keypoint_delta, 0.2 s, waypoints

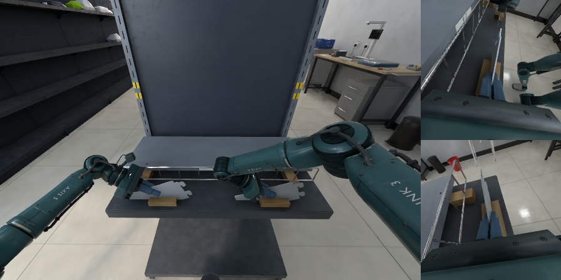R 215 479 372, 83 56 0, -1 1 -100, 2. L -189 479 377, 83 56 -1, 0 -1 -100, 2. Base. Head 0 34. Camera 528, 0 56 83, 100 0 0

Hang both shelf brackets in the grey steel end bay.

R500493500500500495500500504 L500493500500501506500501497 B500500500
